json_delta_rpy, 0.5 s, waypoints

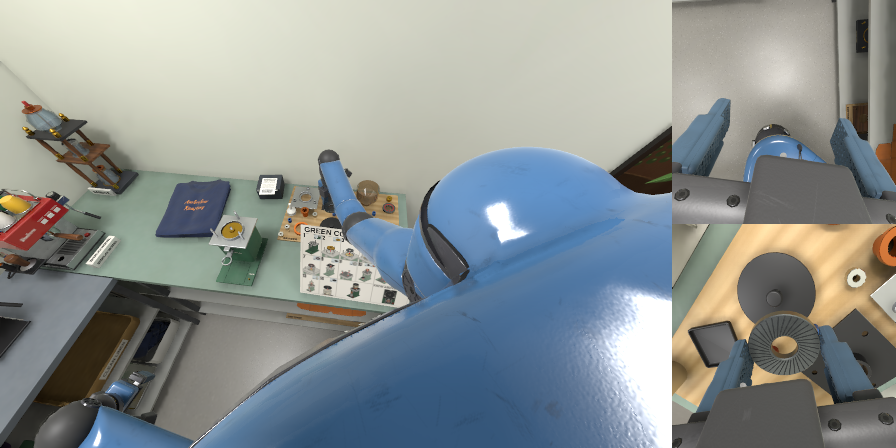R 591 -412 943, -10 5 -99, 99 11 -10, 63. L 376 386 977, 29 18 -94, 50 -86 -1, 94. Base. Head -38 55. Camera 87 -45 1693, 45 -35 -82, -62 -79 0

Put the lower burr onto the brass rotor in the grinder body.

{"right": {"position": {"x": 50.6, "y": 168.4, "z": 80.7}, "rotation": {"roll": -0.4, "pitch": -1.0, "yaw": -0.5}, "grip": 0.56}, "left": {"position": {"x": -0.2, "y": 0.5, "z": -0.1}}}
